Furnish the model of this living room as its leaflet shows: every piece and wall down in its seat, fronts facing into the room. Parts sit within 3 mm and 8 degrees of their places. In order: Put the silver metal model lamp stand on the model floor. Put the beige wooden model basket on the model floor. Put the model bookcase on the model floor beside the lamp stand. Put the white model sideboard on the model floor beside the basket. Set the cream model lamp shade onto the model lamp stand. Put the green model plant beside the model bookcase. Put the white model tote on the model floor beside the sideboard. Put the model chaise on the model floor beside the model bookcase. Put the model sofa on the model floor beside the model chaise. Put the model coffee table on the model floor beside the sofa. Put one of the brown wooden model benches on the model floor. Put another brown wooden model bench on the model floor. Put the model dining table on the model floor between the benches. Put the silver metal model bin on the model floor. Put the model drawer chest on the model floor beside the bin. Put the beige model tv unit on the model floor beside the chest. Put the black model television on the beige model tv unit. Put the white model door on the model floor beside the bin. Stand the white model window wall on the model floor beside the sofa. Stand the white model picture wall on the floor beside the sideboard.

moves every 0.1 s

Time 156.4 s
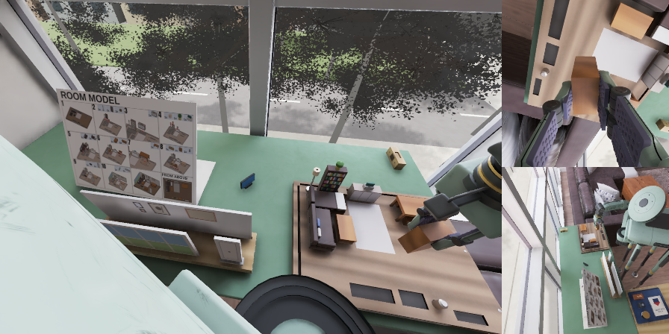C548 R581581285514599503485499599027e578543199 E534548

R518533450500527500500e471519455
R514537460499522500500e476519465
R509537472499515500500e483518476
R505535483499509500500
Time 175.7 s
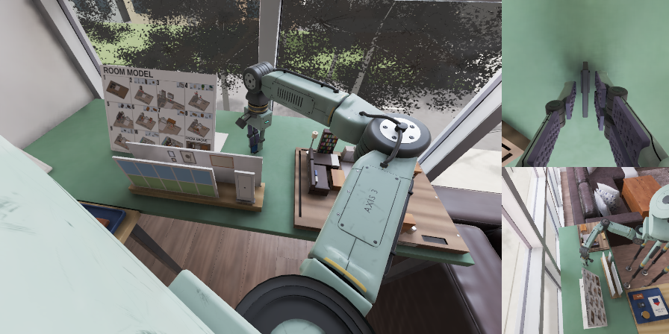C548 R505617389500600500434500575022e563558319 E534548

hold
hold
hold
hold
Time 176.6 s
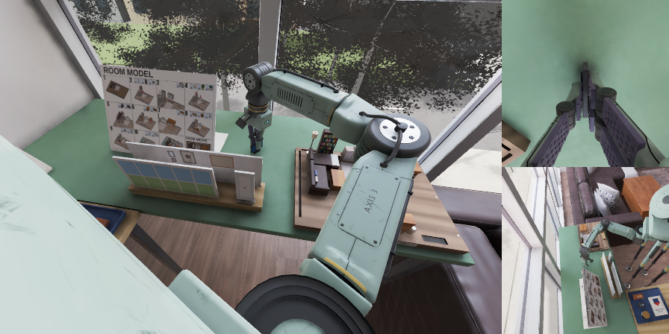C548 R505617389500600500434500575005e563558319 E534548

R500490500e499493499
R501480499500498500500e498486498
R506468493500494500500
R513465485500488500500
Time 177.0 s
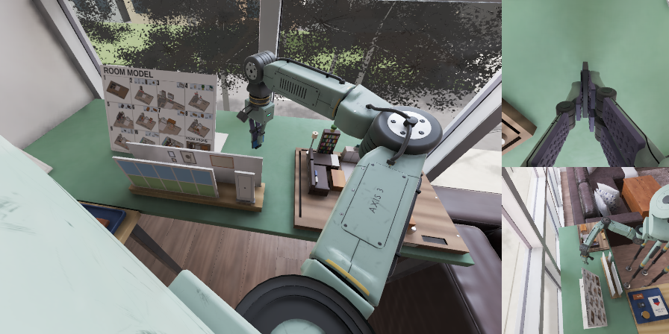C548 R507608387500600501430500571005e563554317 E534548

R522471474500479500500
R530481465499471500500
R534489461499468500500e534500465
R535493459499467499500e533501462
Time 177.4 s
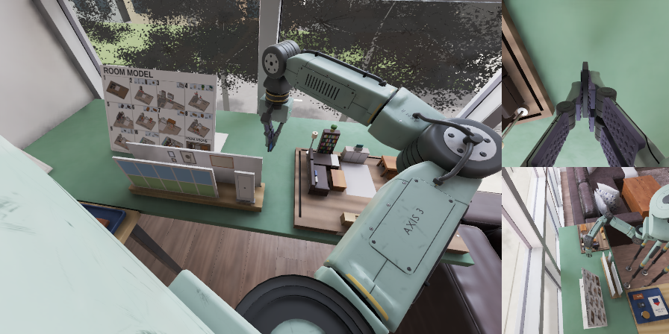C548 R519600373500600501408499538005e575551305 E534548

R535493459499466499500e531503461
R534491460498466500500e528506461
R535489459498466500500
R535489459499466500500e523500454
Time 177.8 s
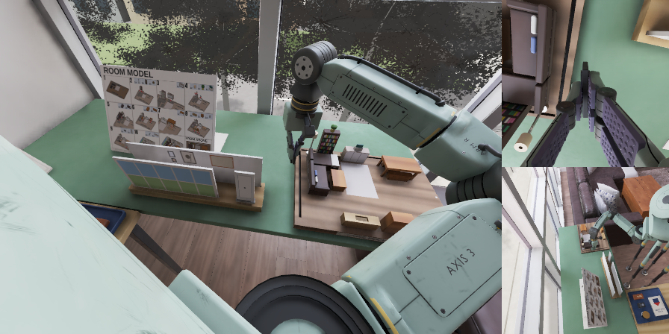C548 R533596356500600501400500491005e587553288 E534548

R535491460499467500500e519495452
R535493459499467499500e516492448
R535497459499466499500e514496447
R535499459499466500500e511497445
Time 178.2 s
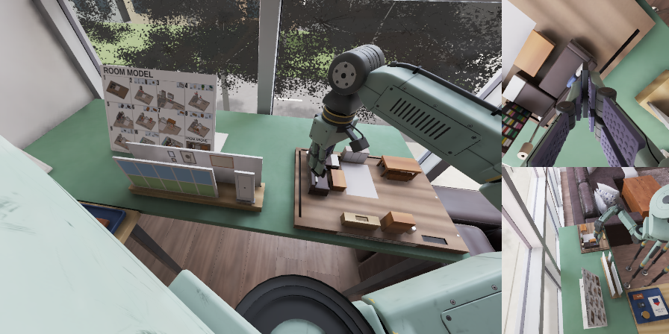C548 R548594339500600501416501446005e594551267 E534548

R535501460499467500500e508502446
R535503461499467500500e505502445
R534504463499468500500e502505449
R532505466499470500500e498502452
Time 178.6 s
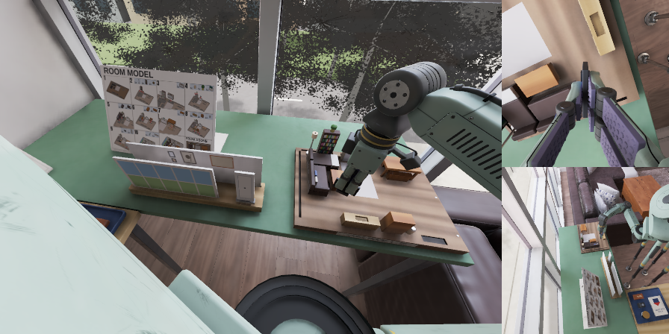C548 R562595323500600501449500414005e597553244 E534548

R529506469499473500500e496501456
R525507473500476499500e493498463
R519510479500481499500e493497469
R515514484500486500500e495503478
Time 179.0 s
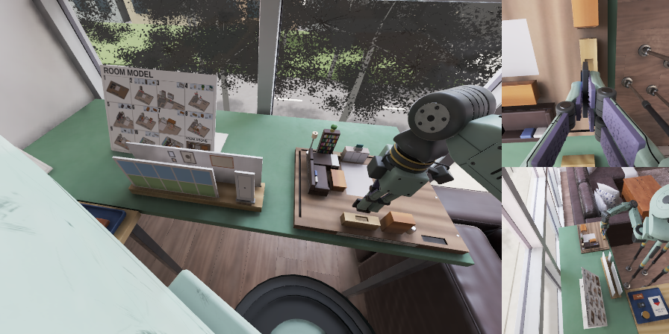C548 R572599313500600501478501402005e594553228 E534548

R508514492499492500500
R503513497
R500509500
hold
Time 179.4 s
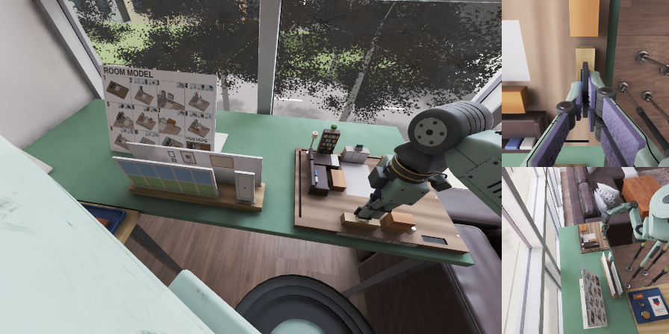C548 R573603312500600500483500401005e595556225 E534548

R500501500
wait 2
R499502500
R499504500
R499505500
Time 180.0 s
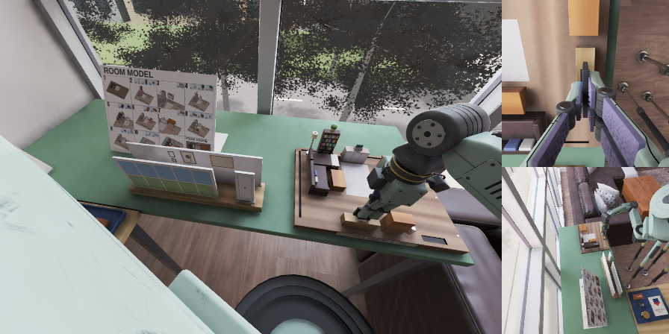C548 R573604312500600500483500401005e595556225 E534548

R500505500
R500504500
R500504500
hold
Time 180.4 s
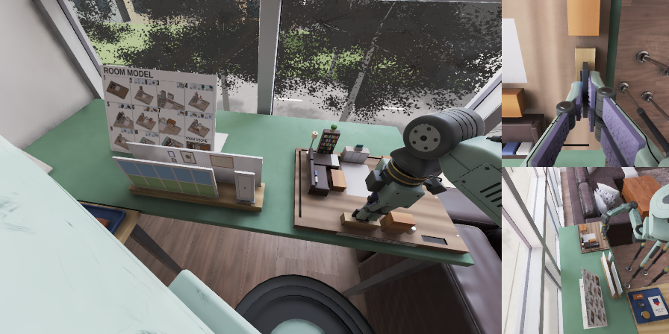C548 R573606312500600500483500401005e595557225 E534548

hold
hold
R500501500500500500510
R500501500501500500507
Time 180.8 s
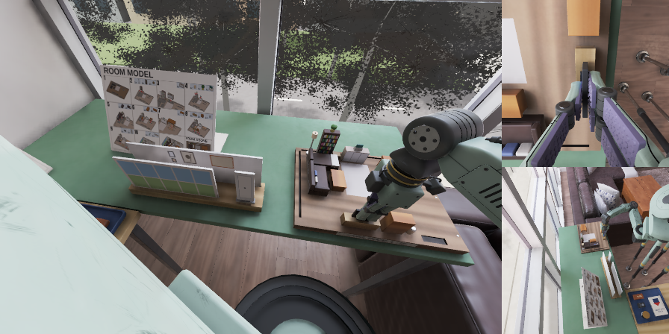C548 R573606312500600500483500401009e595557225 E534548

hold
R500499500500500500500
hold
hold
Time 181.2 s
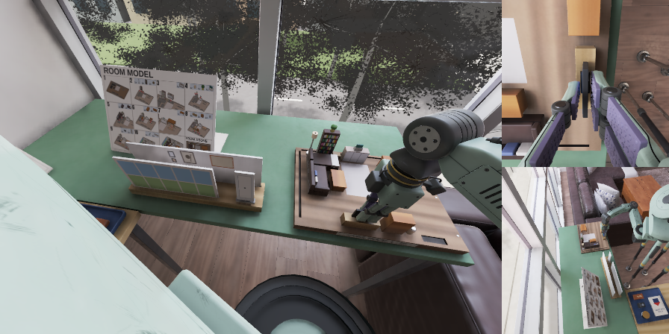C548 R573606312500600500483500401013e595557225 E534548

hold
R500492500
R499482500e498490500
R496470501e497484502
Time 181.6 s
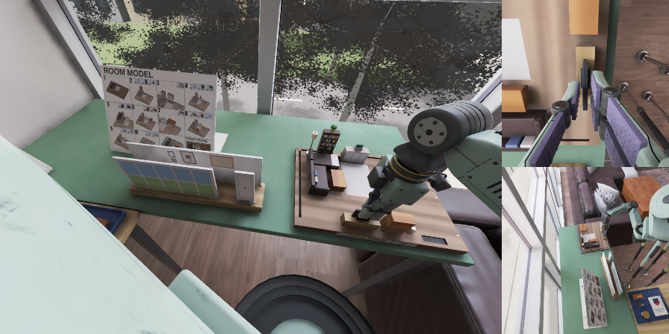C548 R572601312500600500483500401013e595556225 E534548

R491464502500500500509e496479506
R473468506e497477514
R454476510e497474525
R441484514e497473534
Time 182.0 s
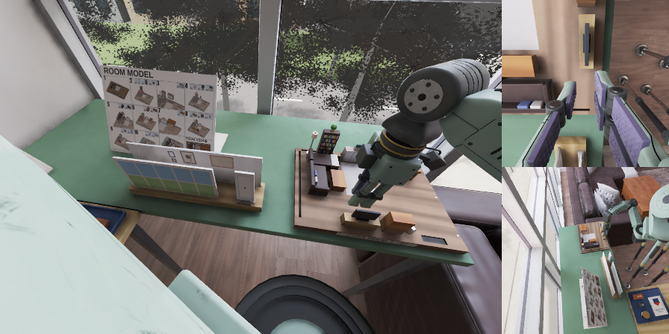C548 R559589315501600500483501401022e593546231 E534548

R438487514e495473538
R437487514e497484548
R437485514e497490555
R438486514e495496562
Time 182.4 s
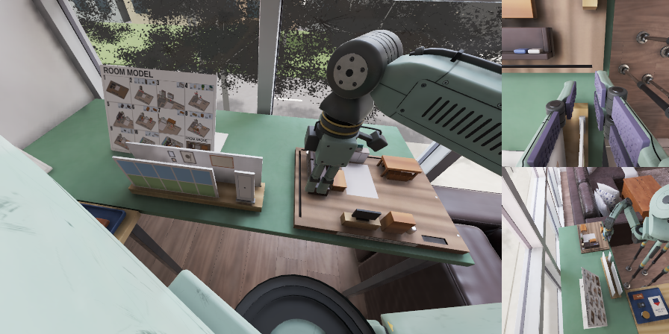C548 R534583320501600500483500401022e591538249 E534548

R437486514e490496566
R440488513e485495563
R445489513e481495558
R452492511e480498552
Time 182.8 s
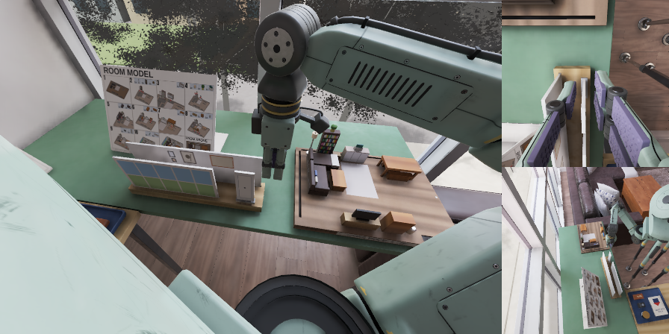C548 R510578326501600500483500401022e585535275 E534548

R458494509500499501500e480502547
R467497508e483506539
R474501506e486504528
R484506504
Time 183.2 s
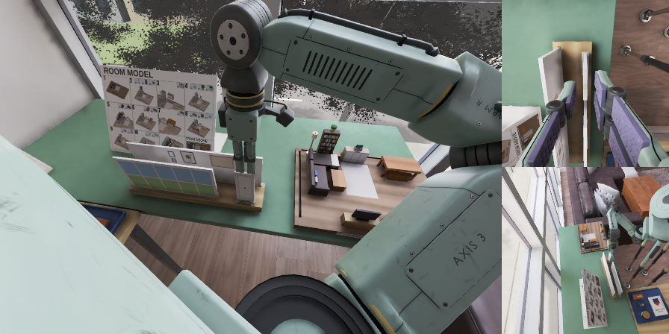C548 R497578329500600500484500401022e578536292 E534548

R493509501
R499507500
hold
hold
hold
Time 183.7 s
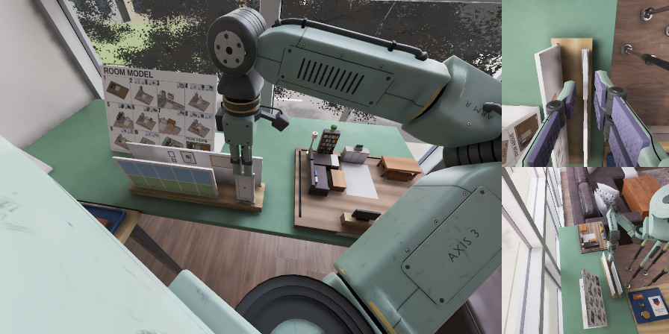C548 R496580329500600500484500401022e577537294 E534548

R500504500
R500510500
R501515500
R501518500
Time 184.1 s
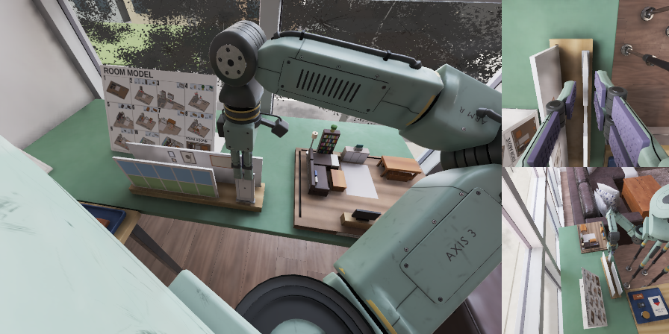C548 R496584329500600500484500401022e578538294 E534548

R500517500
R500515500
R500511500
R500508500
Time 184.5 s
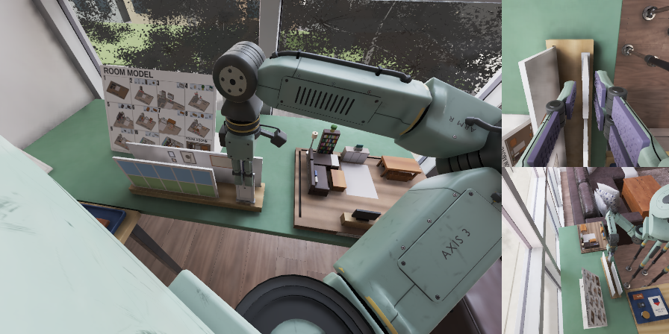C548 R496590329500600500484500401022e579541295 E534548

hold
hold
hold
R500500500500500500478
hold
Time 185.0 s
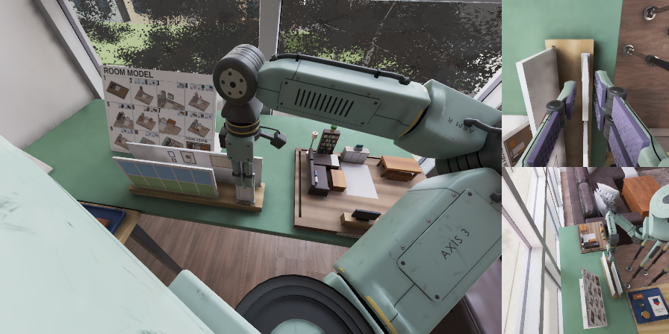C548 R496591329500600500484500401021e579542295 E534548

hold
hold
hold
hold
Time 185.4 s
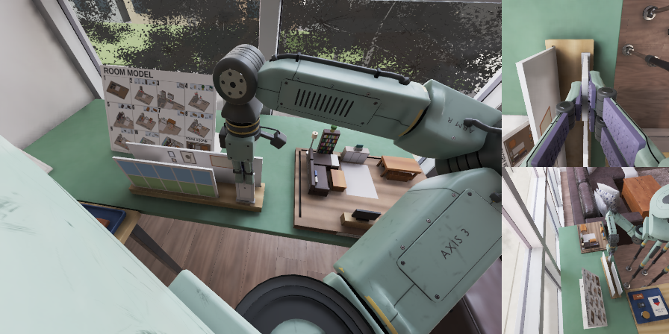C548 R496591329500600500484500401005e579542295 E534548

hold
hold
hold
hold
R500491500e498493497
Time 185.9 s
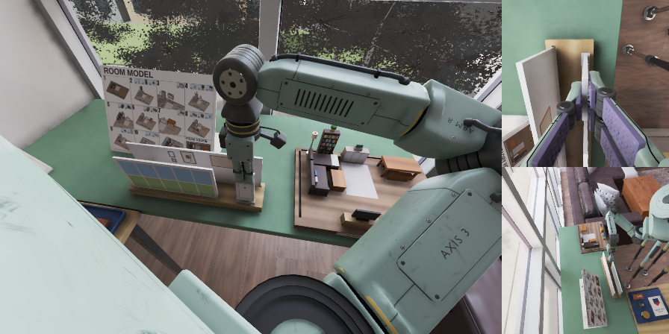C548 R496591329500600500484500401005e579542295 E534548

R501480499
R508467498
R518461496
R538468491e518502470
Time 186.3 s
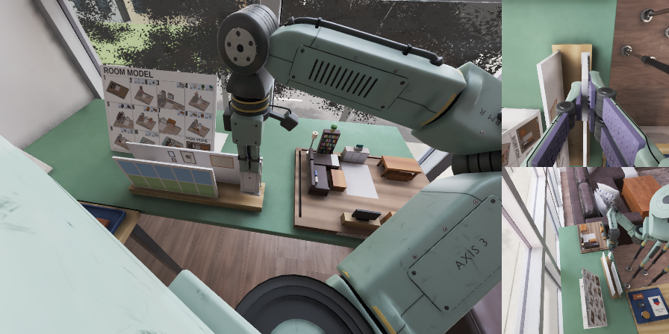C548 R501577328500600501484501401005e580538291 E534548

R556479487e528513458
R568490484e532519446
R570496484e526511435
R570497484e518501427
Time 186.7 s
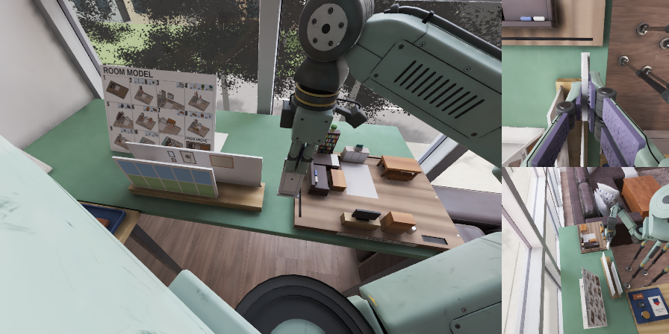C548 R528573321499600500484500401005e591544270 E534548

R570495483e509494425
R568493484e501491430
R570493484e497495438
R570494484e494496447
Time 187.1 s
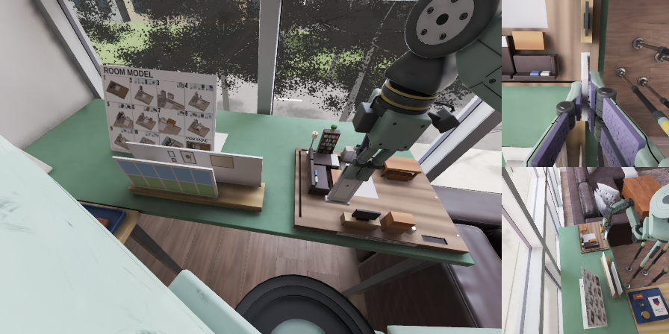C548 R556570315499600500484500401005e593542241 E534548

R569497484e491495454
R569499484e491497461
R570501484e494503470
R570502484e492498475
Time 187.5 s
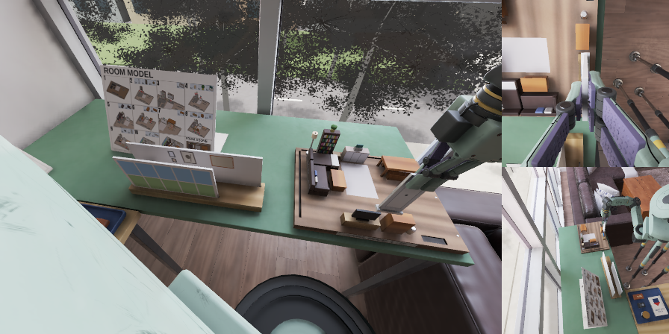C548 R584570308499600500484500401005e590542225 E534548

R570504484500500498500e495501482
R568508484e499507489
R561515487e500507492
R550524489e498502492
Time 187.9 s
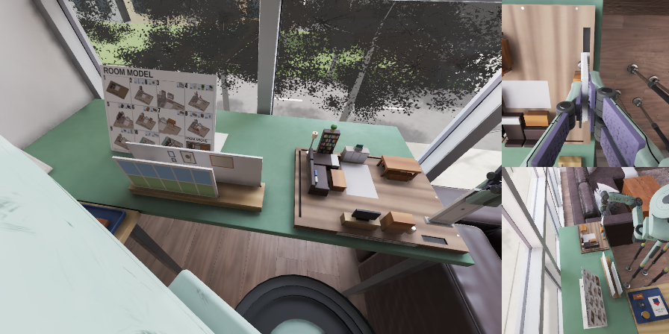C548 R611574302499600500484500401005e589544220 E534548

R537531492e500507492
R521534495e503514493
R510532498e503516493
R503525500e502512495
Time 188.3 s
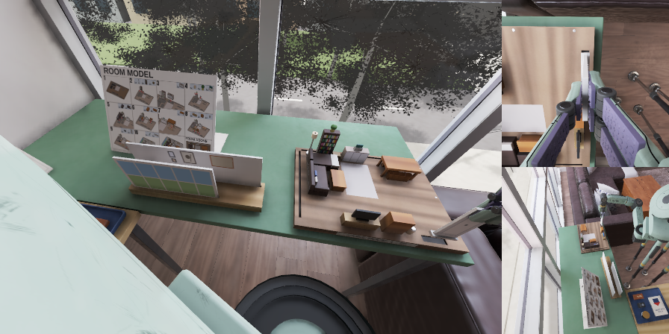C548 R618587300500600500484500401005e590548217 E534548

R501517500e501508497
R500510500
R500505500
hold
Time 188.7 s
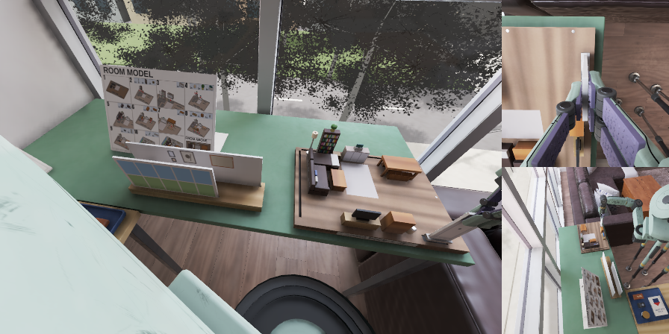C548 R619591300501600500484501401005e590550216 E534548

hold
R499502501
R498503501
R498504500
R500504500
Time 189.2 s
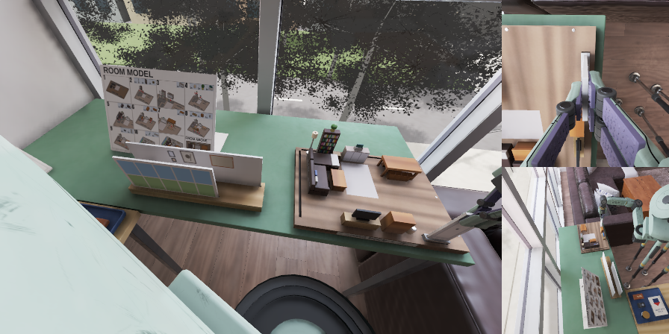C548 R618592300501600500484500401005e590551216 E534548

R500505500
R500504500
R500503500
hold
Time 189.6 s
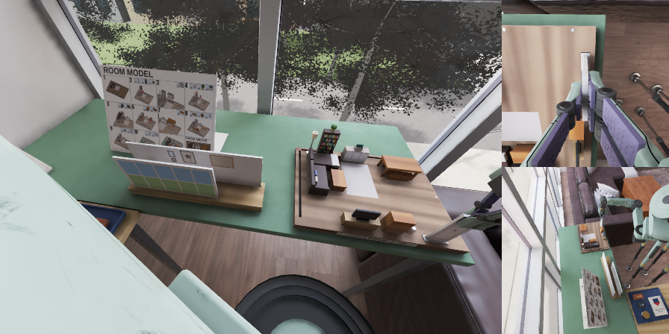C548 R618593300501600500484501401005e591552216 E534548

hold
R500500500500500500510
R500500500500500500507
hold
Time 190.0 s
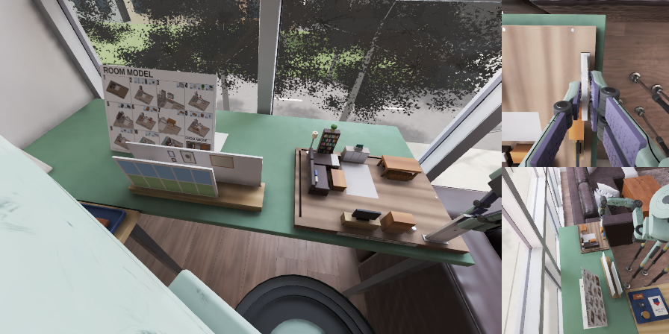C548 R618593300500600500484500401013e591552216 E534548

hold
hold
hold
R500491500
R498481501
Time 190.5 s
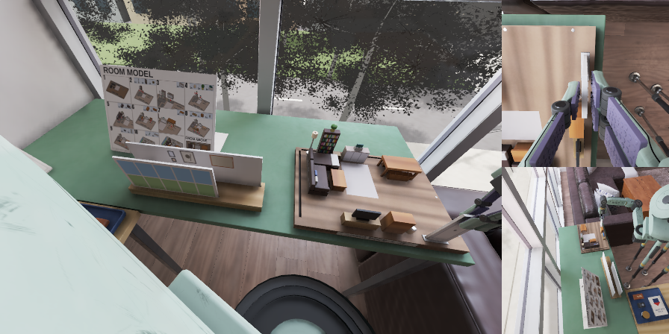C548 R618591300500600501484501401013e590551216 E534548

R490472502e496484502
R478472504500500500509e494481501
R459479509e494484500
R442490513e496489501
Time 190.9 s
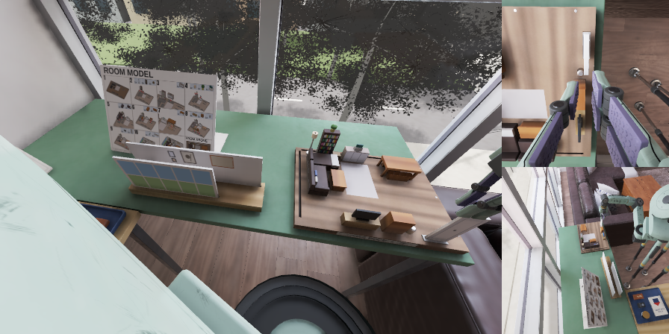C548 R606581303501600501484501401020e589545217 E534548

R432497515e496487503
R431499514e497486507
R431499514e498485512
R431499515e498484517
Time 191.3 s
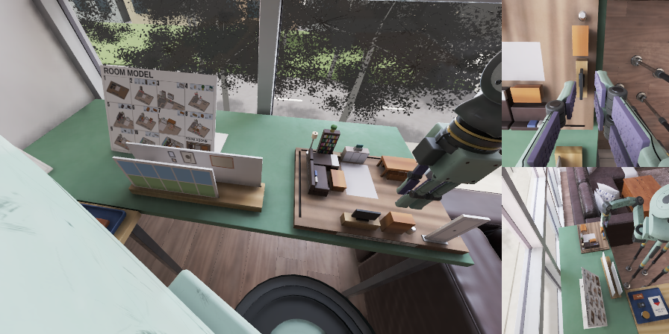C548 R578581309502600501484501401022e587539220 E534548

R431499515e505494526
R431498514e507496533
R431498515e510499543
R430498515e510502554
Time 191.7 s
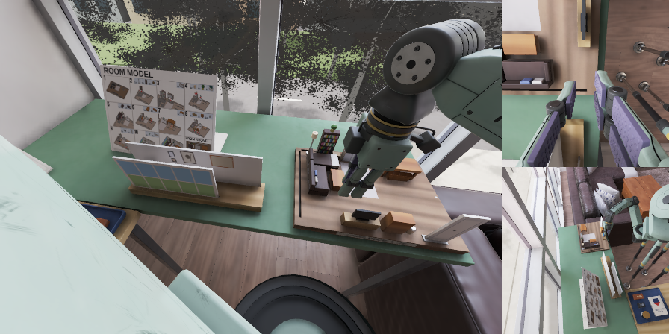C548 R549580315502600501484501401022e589536233 E534548

R431498515e506501560
R431498515e500499566
R431498514e495501572
R429498515e488503579
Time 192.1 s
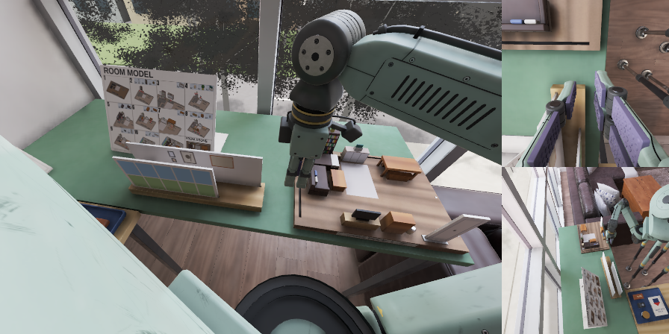C548 R521579321502600500484501401022e589535260 E534548

R430499516e480504580
R430499516e469501578
R429499515e461502575
R430498515e455500567
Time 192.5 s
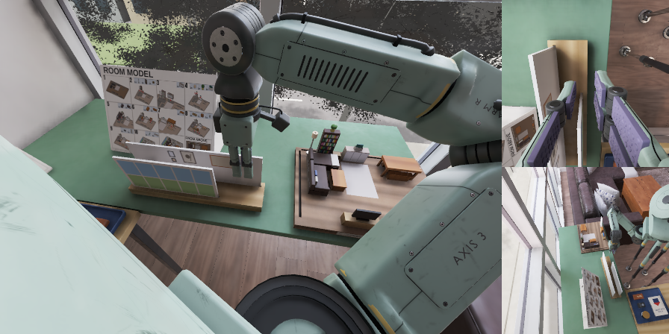C548 R492578327501600500484500401022e577535292 E534548

R431498515e449503563
R431497515e444501555
R432498514e442506550
R435498514
